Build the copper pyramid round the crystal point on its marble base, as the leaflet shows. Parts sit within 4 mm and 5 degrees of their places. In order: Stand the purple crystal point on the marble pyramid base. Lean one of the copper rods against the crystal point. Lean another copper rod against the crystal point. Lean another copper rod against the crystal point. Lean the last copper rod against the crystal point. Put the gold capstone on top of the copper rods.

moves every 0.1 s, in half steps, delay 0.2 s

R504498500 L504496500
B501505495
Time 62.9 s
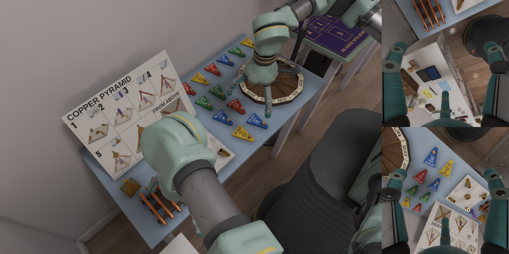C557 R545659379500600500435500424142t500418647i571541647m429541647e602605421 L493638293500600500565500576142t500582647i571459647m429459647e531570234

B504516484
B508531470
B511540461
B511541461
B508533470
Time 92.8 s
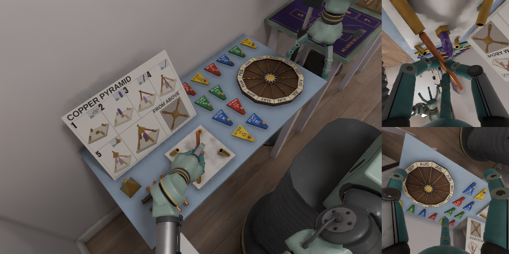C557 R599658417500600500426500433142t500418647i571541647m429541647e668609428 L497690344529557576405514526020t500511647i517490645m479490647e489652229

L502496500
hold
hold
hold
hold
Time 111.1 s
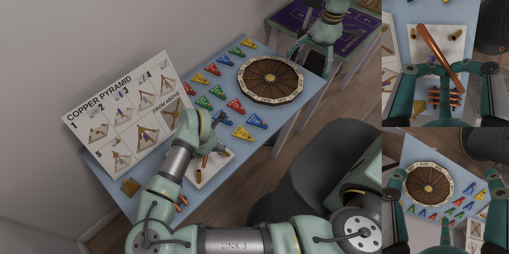C557 R599658417500600500426500433142t500418647i571541647m429541647e668609428 L503685346515595529596494472006t500518633i506496632m494496632e478634261

L477498486544496476500
L479506490544496476500
L479510492546496476500
L480516496544496476500
L482520498544496478500
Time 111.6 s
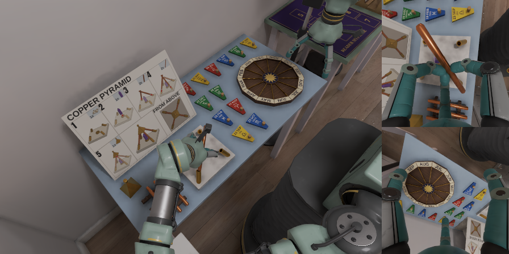C557 R599658417500600500426500433142t500418647i571541647m429541647e668609428 L499684345529578556595485471006t500518633i506496632m494496632e482641241

L486524505540496481500
L489524511534496483500
L493524515525496488500
L498522518517498491500
L501518512510498495500
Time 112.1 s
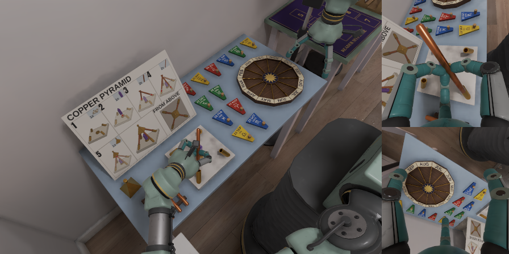C557 R599658417500600500426500433142t500418647i571541647m429541647e668609428 L496689346537556574593480469006t500518633i506496632m494496632e486647233

L504510504
L504506498
L504502496
hold
hold
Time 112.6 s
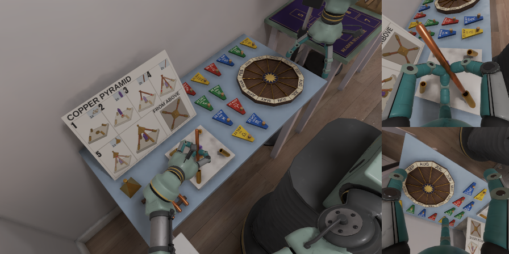C557 R599658417500600500426500433142t500418647i571541647m429541647e668609428 L496692348537552577593479469006t500518633i506496632m494496632e487650234

hold
hold
hold
hold
L504496498
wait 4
L502498500500502502500
hold
L502500498
L502504496500500502500
